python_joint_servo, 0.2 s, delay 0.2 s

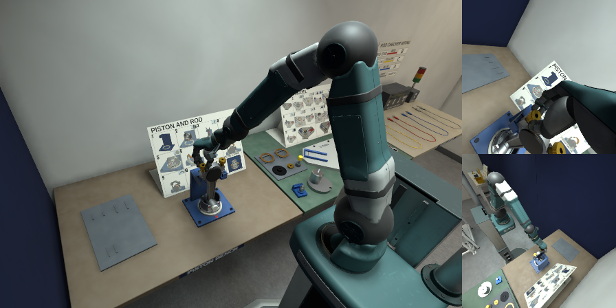R joints 77 21 125 -3 -1, 187 -481 249, -1 0 -100, 24 -97 0, 17, tips 14 31 124, 24 62 125, 7 63 124. Torso joints 796. Base. Camera 532 138 856, -47 -64 -61, -84 53 10
arm.servo_j([1.342, 0.369, 2.186, -0.057, -0.017])
arm.gripper.move(0.017)
arm.move_thumb(0.014, 0.031, 0.124)
arm.move_index(0.024, 0.062, 0.125)
arm.move_middle(0.007, 0.063, 0.124)
torso.move(0.796)
base.move(0.000, 0.000, 0.000)

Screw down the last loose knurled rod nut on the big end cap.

arm.servo_j([1.350, 0.367, 2.191, -0.062, 0.075])
arm.gripper.move(0.002)
arm.move_thumb(0.024, 0.063, 0.110)
arm.move_index(0.022, 0.048, 0.119)
arm.move_middle(0.006, 0.049, 0.118)
